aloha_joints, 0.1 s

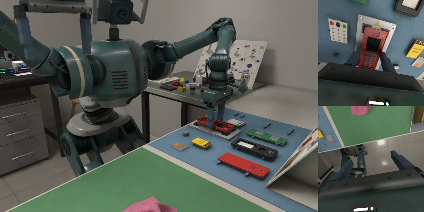R joints 7 134 21 98 -40 106 -158, 311 -356 1140, 0 0 -100, 0 -100 0, 110. L joints 122 35 -122 113 -70 70 -114, 409 139 858, 1 1 -100, -3 -100 -1, 56. Torso joints 257. Base. Camera 796 -591 1195, -63 70 -33, 74 67 0
[2.126, 0.606, -2.123, 1.967, -1.225, 1.225, -1.995, 0.51, 0.122, 2.333, 0.371, 1.719, -0.707, 1.843, -2.765, 1.00, 0.257, 0.000, 0.000, 0.000]

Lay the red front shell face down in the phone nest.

[2.123, 0.607, -2.125, 1.971, -1.229, 1.221, -1.992, 0.48, 0.122, 2.333, 0.371, 1.719, -0.707, 1.843, -2.765, 1.00, 0.257, 0.000, 0.000, 0.000]
